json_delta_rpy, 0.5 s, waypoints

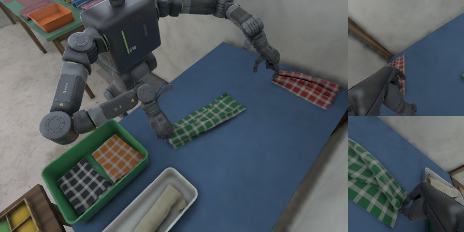R 397 -195 40, -11 2 -99, 97 -22 -11, 0, tips 15 36 125, 17 51 125, 6 45 64, -10 42 57, -22 41 52. L 569 314 107, 0 0 -100, -98 -18 0, 48, tips 15 -4 124, 15 -89 125, 6 -44 74, -10 -41 66, -21 -39 59. Base. Camera 778 -454 740, -48 39 -79, 74 66 -12

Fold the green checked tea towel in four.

{"right": {"position": {"x": -1.1, "y": 0.5, "z": 21.7}, "rotation": {"roll": 3.8, "pitch": 16.1, "yaw": -1.0}, "thumb": {"thumb_x": 0.9, "thumb_y": 9.4, "thumb_z": -2.7}, "index": {"index_x": 1.0, "index_y": -7.8, "index_z": -2.8}, "middle": {"middle_x": 0.0, "middle_y": 0.0, "middle_z": -0.1}, "ring": {"ring_x": -0.2, "ring_y": -1.2, "ring_z": 1.6}, "little": {"little_x": 0.7, "little_y": -0.2, "little_z": 0.3}}, "left": {"position": {"x": 0.0, "y": -0.1, "z": 0.0}, "thumb": {"thumb_x": 0.2, "thumb_y": 0.1, "thumb_z": -0.4}, "index": {"index_x": -0.3, "index_y": -0.3, "index_z": 0.2}, "middle": {"middle_x": -0.7, "middle_y": 0.5, "middle_z": 0.4}, "ring": {"ring_x": -0.2, "ring_y": 0.6, "ring_z": -0.2}, "little": {"little_x": -0.6, "little_y": -0.7, "little_z": -0.7}}, "base": {"forward": 0.0, "left": -0.1, "turn_left": 0.0}}
